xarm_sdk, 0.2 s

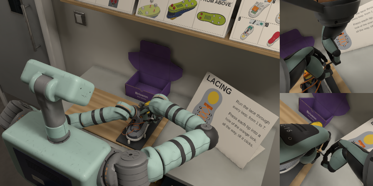R 505 -92 132, -19 15 -97, 98 -2 -20, 0, tips 15 34 90, 16 44 91, 5 37 53. L 509 -72 136, 20 -44 -88, -97 4 -24, 3, tips 14 -28 90, 15 -51 92, 6 -36 62. Base. Camera -366 -492 1150, 66 37 -65, 49 -87 0
right.set_servo_cartesian([505.2, -92.1, 132.4, -168.3, -8.0, 87.0])
right.set_gripper_position(0)
right.move_thumb(14.8, 33.6, 89.9)
right.move_index(15.8, 44.4, 91.3)
right.move_middle(5.3, 37.3, 52.7)
left.set_servo_cartesian([508.9, -72.0, 135.9, -164.7, -24.5, -98.8])
left.set_gripper_position(30)
left.move_thumb(14.4, -28.3, 90.0)
left.move_index(15.1, -51.2, 91.8)
left.move_middle(5.7, -36.4, 62.3)
base.move(0.0, 0.0, 0.0)

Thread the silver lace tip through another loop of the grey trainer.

right.set_servo_cartesian([505.0, -92.3, 132.6, -168.3, -8.0, 87.0])
right.move_thumb(15.5, 39.2, 86.8)
right.move_index(16.5, 38.8, 88.4)
right.move_middle(5.3, 36.8, 53.4)
left.set_servo_cartesian([508.7, -74.5, 133.3, -164.5, -24.9, -99.5])
left.set_gripper_position(27)
left.move_thumb(14.2, -28.8, 90.1)
left.move_index(15.5, -50.7, 91.6)
left.move_middle(5.6, -36.4, 62.5)
base.move(0.0, -0.1, 0.0)
